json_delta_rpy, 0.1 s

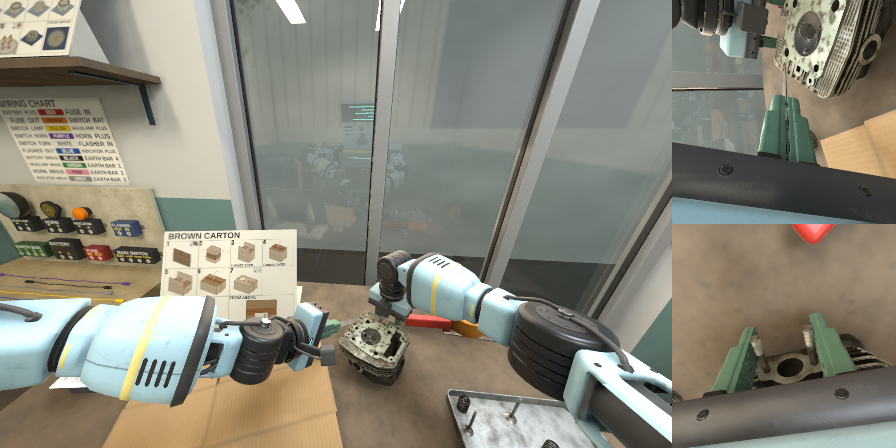R 664 -220 39, 1 1 -100, -74 -67 -2, 47. L 583 -55 152, 58 -65 -50, -33 37 -87, 1. Base. Head -7 23. Camera 205 -12 569, 91 -12 -39, -13 -99 0

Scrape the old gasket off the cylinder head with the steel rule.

{"right": {"grip": 0.33}, "left": {"position": {"x": 8.2, "y": -8.7, "z": -6.4}, "rotation": {"roll": 0.2, "pitch": 0.2, "yaw": 0.0}, "grip": 0.00}}
